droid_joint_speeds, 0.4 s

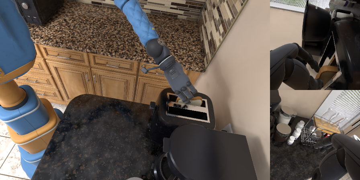R joints 103 10 -90 108 -114 93 -82, 430 43 417, 0 0 -100, 100 0 0, 96, tips 17 -13 122, 29 106 123, 6 107 125, -18 107 121. L joints 30 68 -48 77 0 -10 32, 579 583 216, 54 49 -69, -82 49 -30, 7, tips 17 -29 124, 25 -61 125, 6 -44 73, -13 -41 66. Torso joints 642. Camera 723 180 700, -45 41 -79, 58 81 8

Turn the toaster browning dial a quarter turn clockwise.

[0.00, 0.00, 0.00, 0.00, 0.00, 0.00, 0.00, 0.00, 0.000, 0.000, 0.000, 0.000, 0.000, 0.000, 0.000, 0.000, 0.000, 0.000, 0.000, 0.000, 0.00, 0.00, 0.00, 0.00, 0.00, 0.00, 0.00, 0.81, 0.000, 0.005, 0.000, 0.000, -0.007, -0.001, 0.000, 0.000, 0.000, 0.000, 0.000, 0.000, 0.000]
